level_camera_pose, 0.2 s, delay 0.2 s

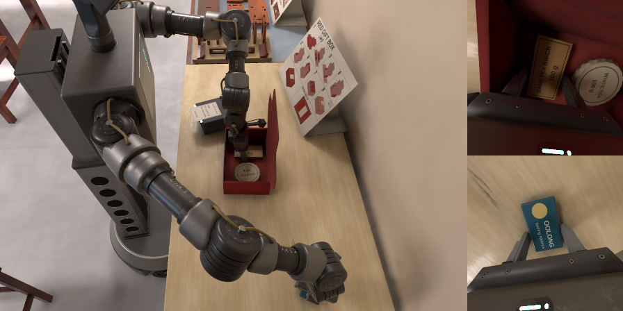R 230 1012 227, 7 98 16, 92 0 -40, 61. L 40 1010 737, 17 98 0, -2 0 -100, 68. Base. Camera 1028, 0 82 58, 100 0 0
R558753307507598516592500460061 L510752434517598500498500400068 B500500500

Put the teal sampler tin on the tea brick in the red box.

R558753307507598516592500460051 L510752434518598500498500400068
